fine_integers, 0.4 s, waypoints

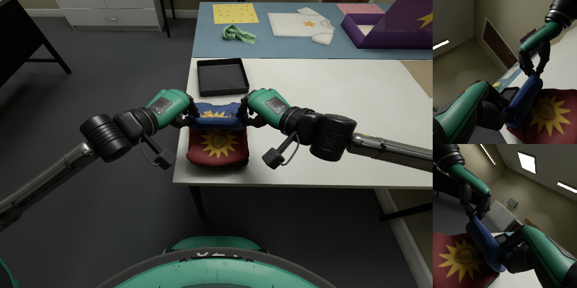R 441 -72 930, 41 28 -87, 71 50 50, 1, tips 16 38 124, 24 55 127, 5 53 127, -12 47 122, -28 49 109. L 440 62 931, 41 -29 -86, -71 49 -50, 2, tips 15 -36 125, 22 -54 127, 1 -51 127, -12 -47 122, -27 -49 110. Base. Head 0 51. Camera 121 0 1298, 54 0 -84, 0 -100 0
44096,-7207,93010,13059,25022,6654,128,1571,3762,12445,2412,5469,12682,465,5312,12674,-1239,4732,12205,-2799,4897,10921,44008,6221,93097,-13138,24960,-6795,157,1529,-3589,12451,2192,-5353,12659,107,-5140,12676,-1248,-4742,12199,-2718,-4931,10964,0,0,0,6,8918

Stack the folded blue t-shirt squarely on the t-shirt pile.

42076,-7267,91139,12826,24792,7193,0,1900,6874,10906,1892,3368,11755,477,4145,12086,-1238,4765,12202,-2782,4921,10919,42016,6266,91233,-12998,24671,-7287,0,1887,-6905,10884,1879,-3101,11616,472,-4021,12051,-1247,-4834,12198,-2754,-4971,10963,1,2,2,6,8908
